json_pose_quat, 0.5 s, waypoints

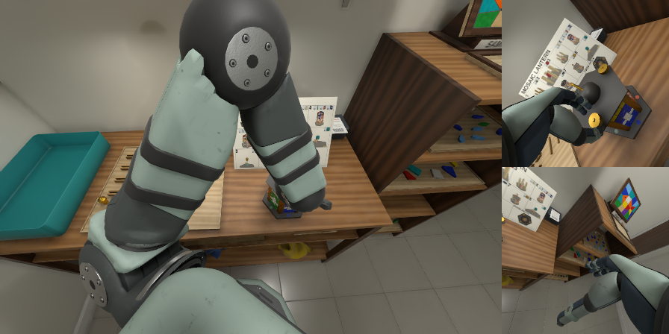R 404 -254 422, 1 0 -100, 100 0 1, 81, tips 13 -10 103, 18 89 104, 3 90 105, -11 90 102. L 417 107 179, -1 1 -100, -91 -42 0, 34, tips 13 -15 104, 20 -63 105, 5 -62 105, -8 -34 55. Base. Head 33 53. Camera 115 38 684, 51 33 -80, 55 -84 0
{"right": {"position": [0.404, -0.254, 0.422], "rotation": [0.003, 0.707, 0.707, 0.002], "gripper": 0.081, "thumb": [0.013, -0.010, 0.103], "index": [0.018, 0.089, 0.104], "middle": [0.003, 0.090, 0.105], "ring": [-0.011, 0.090, 0.102]}, "left": {"position": [0.417, 0.107, 0.179], "rotation": [0.004, -0.843, 0.539, 0.006], "gripper": 0.034, "thumb": [0.013, -0.015, 0.104], "index": [0.020, -0.063, 0.105], "middle": [0.005, -0.062, 0.105], "ring": [-0.008, -0.034, 0.055]}, "base": [0.000, 0.000, 0.000], "head": [0.578, 0.920]}

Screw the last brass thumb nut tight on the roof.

{"right": {"position": [0.404, -0.253, 0.422]}, "left": {"position": [0.417, 0.109, 0.174], "rotation": [0.001, -0.998, 0.068, 0.008], "thumb": [0.013, -0.016, 0.104], "index": [0.020, -0.062, 0.105]}}
